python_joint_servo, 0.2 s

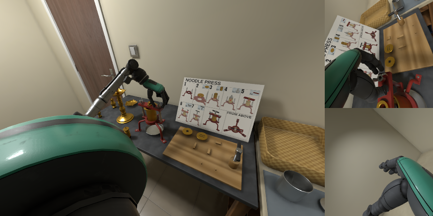R joints 6 13 63 128 87 -63 44, 385 -449 376, 71 70 11, 67 -71 21, 96, tips 15 -12 123, 21 106 124, 4 106 125, -13 107 122, -28 104 102. L joints -4 68 39 91 100 -95 -54, 391 505 211, 3 -3 -100, -65 76 -4, 32, tips 16 -24 124, 24 -70 126, 6 -71 125, -10 -41 60, -22 -40 55. Torso joints 264. Base. Head 52 29. Camera 103 71 519, 49 69 -54, 78 -62 -8
right.servo_j([0.107, 0.235, 1.091, 2.239, 1.514, -1.107, 0.773])
right.gripper.move(0.096)
right.move_thumb(0.015, -0.012, 0.123)
right.move_index(0.021, 0.106, 0.124)
right.move_middle(0.004, 0.106, 0.125)
right.move_ring(-0.013, 0.107, 0.122)
right.move_little(-0.028, 0.104, 0.102)
left.servo_j([-0.069, 1.180, 0.680, 1.587, 1.753, -1.664, -0.948])
left.gripper.move(0.032)
left.move_thumb(0.016, -0.024, 0.124)
left.move_index(0.024, -0.070, 0.126)
left.move_middle(0.006, -0.071, 0.125)
left.move_ring(-0.010, -0.041, 0.060)
left.move_little(-0.022, -0.040, 0.055)
torso.move(0.264)
base.move(0.000, 0.000, 0.000)
head.move(0.901, 0.502)

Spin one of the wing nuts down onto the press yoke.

left.gripper.move(0.034)
left.move_thumb(0.016, -0.023, 0.124)
left.move_index(0.024, -0.071, 0.126)
left.move_ring(-0.010, -0.040, 0.063)
left.move_little(-0.022, -0.040, 0.058)
